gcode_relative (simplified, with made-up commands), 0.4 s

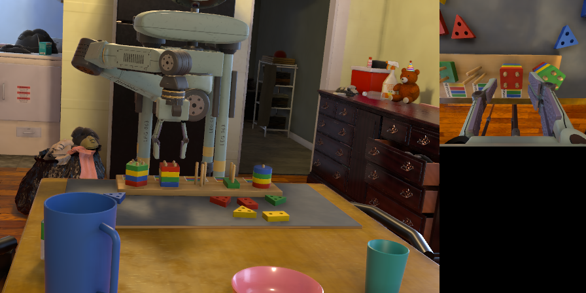R 561 -93 122, 0 0 -100, 5 -100 0, 60. Base. Camera 2036 -239 451, -96 19 -20, 17 98 8

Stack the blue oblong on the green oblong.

G91 G1 X45.3 Y-50.3 Z1.2 A0.1 B-0.2 C0.7 S72.5
